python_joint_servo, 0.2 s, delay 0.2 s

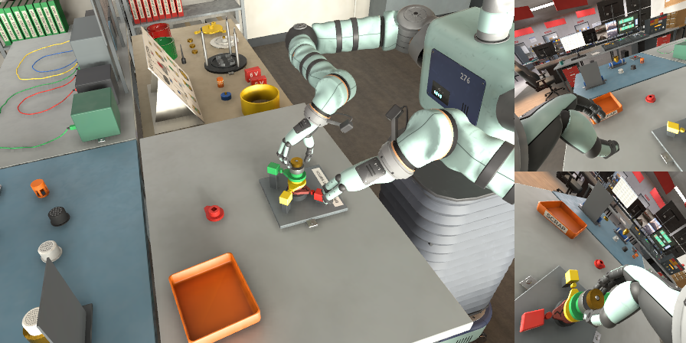R joints 85 42 -71 116 87 -113 131, 473 -41 124, -1 1 -100, 100 -6 -1, 34, tips 12 16 104, 20 62 105, 5 63 105. L joints 62 84 -37 127 94 -76 105, 477 205 241, 8 -46 -88, -98 -18 0, 42, tips 13 -12 104, 20 -66 105, 5 -66 105. Torso joints 252. Base. Camera 736 682 754, -16 -74 -65, -96 27 -7
right.servo_j([1.481, 0.731, -1.240, 2.027, 1.513, -1.970, 2.283])
right.gripper.move(0.034)
right.move_thumb(0.012, 0.016, 0.104)
right.move_index(0.020, 0.062, 0.105)
right.move_middle(0.005, 0.063, 0.105)
left.servo_j([1.083, 1.463, -0.646, 2.224, 1.640, -1.331, 1.836])
left.gripper.move(0.042)
left.move_thumb(0.013, -0.012, 0.104)
left.move_index(0.020, -0.066, 0.105)
left.move_middle(0.005, -0.066, 0.105)
torso.move(0.252)
base.move(0.000, 0.000, 0.000)

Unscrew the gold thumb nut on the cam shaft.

right.servo_j([1.665, 0.636, -1.408, 1.915, 1.807, -2.188, 2.848])
right.gripper.move(0.009)
right.move_thumb(0.014, 0.038, 0.099)
right.move_index(0.019, 0.051, 0.103)
right.move_middle(0.005, 0.052, 0.102)
left.servo_j([1.085, 1.463, -0.646, 2.227, 1.640, -1.334, 1.840])
left.move_index(0.020, -0.067, 0.105)
left.move_middle(0.005, -0.067, 0.105)
